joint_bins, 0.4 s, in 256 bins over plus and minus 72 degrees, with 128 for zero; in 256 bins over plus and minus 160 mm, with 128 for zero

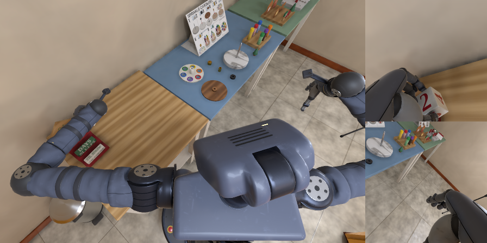R joints 100 83 -70 126 -107 101 -113, 432 -393 328, 0 0 -100, 86 -50 0, 96, tips 15 -12 123, 21 106 124, 4 106 125, -13 107 122, -28 104 102. L joints 46 90 -59 110 39 -84 103, 434 591 135, 6 15 -99, -27 -95 -16, 25, tips 15 -18 124, 15 -73 125, 6 -43 64, -10 -41 57, -21 -40 52. Torso joints 742. Base. Camera -8 131 906, 49 -1 -87, 1 -100 2

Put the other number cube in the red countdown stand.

128 127 128 128 128 128 128 255 128 128 128 128 128 128 128 128 128 128 128 128 128 128 128 129 165 104 142 117 179 121 29 127 129 128 128 128 129 128 126 127 128 126 127 127 126 126 128 128 128 128
